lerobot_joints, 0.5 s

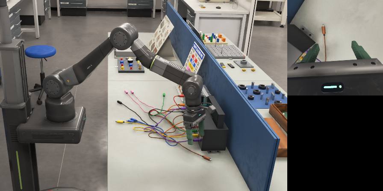R joints 19 57 52 -4 61 20, 697 -306 980, 14 -11 -98, -61 -79 0, 87. Torso joints 507. Base. Camera 420 -1662 1786, 3 91 -41, 100 -2 3
{"j1.pos": 19.3, "j2.pos": 57.4, "j3.pos": 51.5, "j4.pos": -3.8, "j5.pos": 61.0, "j6.pos": 20.0, "grip.pos": 79, "t1.pos": 506.9, "forward.pos": 0.0, "left.pos": 0.0, "turn_left.pos": 0.0}

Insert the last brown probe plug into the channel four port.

{"j1.pos": 19.2, "j2.pos": 66.4, "j3.pos": 43.3, "j4.pos": -4.3, "j5.pos": 60.0, "j6.pos": 22.1, "grip.pos": 82, "t1.pos": 507.0, "forward.pos": 0.2, "left.pos": 0.0, "turn_left.pos": 0.0}
